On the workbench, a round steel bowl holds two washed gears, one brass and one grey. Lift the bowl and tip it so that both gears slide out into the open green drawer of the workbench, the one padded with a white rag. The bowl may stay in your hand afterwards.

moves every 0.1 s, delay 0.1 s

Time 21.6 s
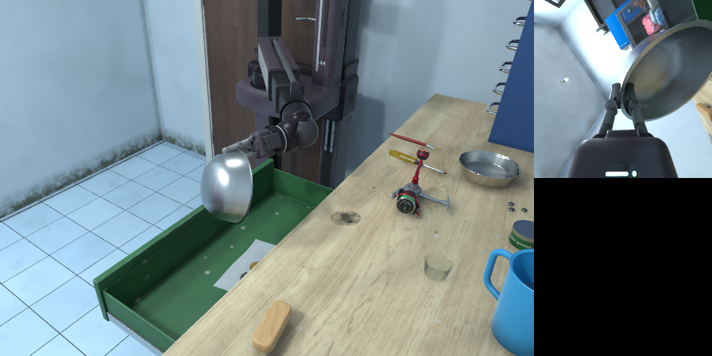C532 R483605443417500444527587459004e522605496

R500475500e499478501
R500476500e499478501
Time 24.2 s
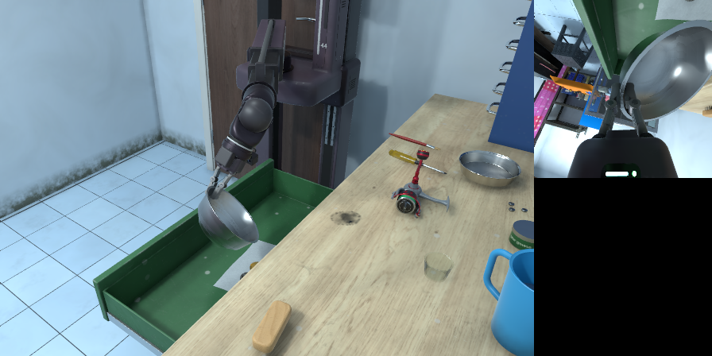C532 R472632443454583468580524445004e497591484

R496511501502505481500
R496509501501505482500
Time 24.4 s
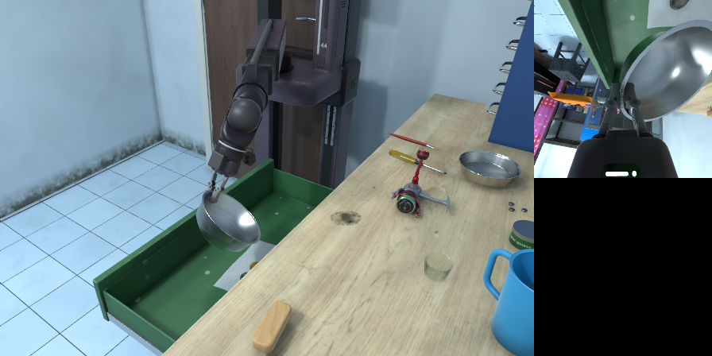C532 R471634443464589470581514443004e492591483

R496508502501505482500
R496506502501505482500
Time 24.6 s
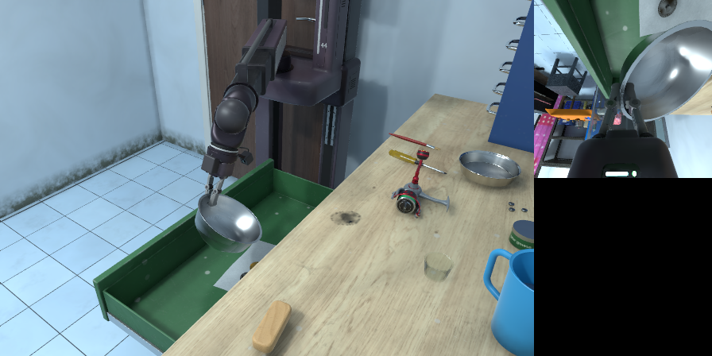C532 R470636443476593472580503440004e487591482

R497504501501505481500
R498502501501505481500
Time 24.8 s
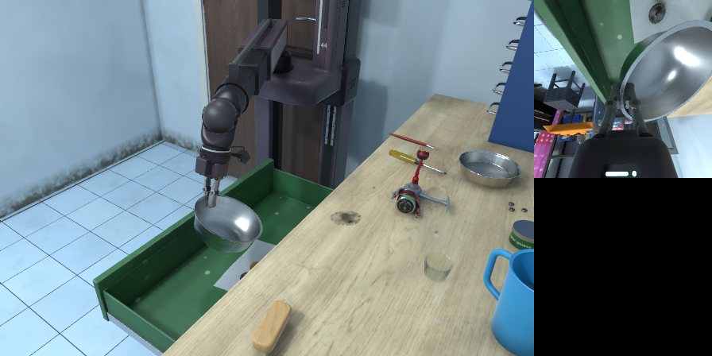C532 R470638444487596474577493437004e481591481

R498500501501505482500
R498499501501505484500
